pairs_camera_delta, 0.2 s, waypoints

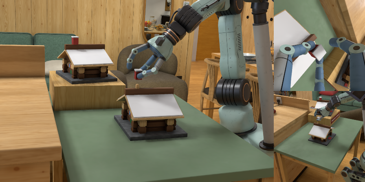R 1 -65 1162, -69 72 -1, -57 -54 62, 32, tips 0 -19 146, 28 16 147, -18 11 146. Base. Camera 426, 6 -97 -25

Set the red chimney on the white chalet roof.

position x=+0 y=+6 z=-7 rotation rx=-0.4 ry=-1.7 rz=-0.4 grip=-15 thumb thumb_x=+0 thumb_y=+3 thumb_z=-1 index index_x=+0 index_y=+0 index_z=+0 middle middle_x=+3 middle_y=-4 middle_z=-1
